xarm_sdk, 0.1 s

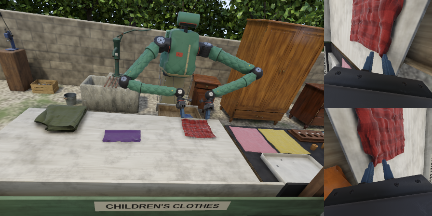R 673 -33 844, 66 14 -74, 74 0 67, 25. L 671 188 843, 66 -14 -74, -74 0 -67, 24. Base. Camera 1838 -406 1565, -86 14 -48, 9 99 12
right.set_servo_cartesian([673.3, -33.4, 844.2, 137.7, -6.0, 95.5])
right.set_gripper_position(193)
left.set_servo_cartesian([671.0, 188.4, 842.6, -137.7, -5.9, -95.2])
left.set_gripper_position(187)
base.move(0.0, 0.0, 0.0)

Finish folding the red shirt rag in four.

right.set_servo_cartesian([665.8, -34.6, 865.9, 140.7, -6.1, 95.2])
left.set_servo_cartesian([664.8, 190.0, 864.1, -140.7, -6.0, -94.9])
left.set_gripper_position(189)
